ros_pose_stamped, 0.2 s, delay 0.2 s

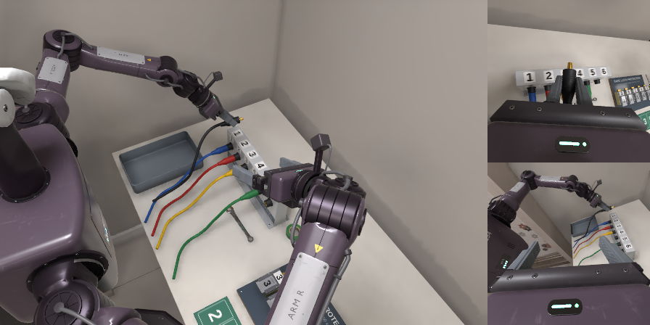R 470 -82 1450, -21 88 -44, 94 6 -33, 110. L 607 369 1127, 62 -34 -71, -19 -94 28, 23. Base. Camera 209 -509 2064, 29 57 -77, 90 -43 2
right_pose: {position: {x: 0.4701, y: -0.0823, z: 1.4504}, orientation: {x: -0.640, y: -0.555, z: -0.246, w: 0.471}}
right_gripper: {position: 0.1100}
left_pose: {position: {x: 0.6067, y: 0.3685, z: 1.1270}, orientation: {x: 0.924, y: -0.040, z: 0.343, w: 0.167}}
left_gripper: {position: 0.0233}
base: {forward: 0.0000, left: 0.0000, turn_left: 0.000}

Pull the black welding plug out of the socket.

right_pose: {position: {x: 0.4700, y: -0.0820, z: 1.4504}, orientation: {x: -0.640, y: -0.555, z: -0.247, w: 0.471}}
left_pose: {position: {x: 0.6048, y: 0.4734, z: 1.1441}, orientation: {x: 0.903, y: -0.160, z: 0.376, w: 0.129}}
left_gripper: {position: 0.0003}
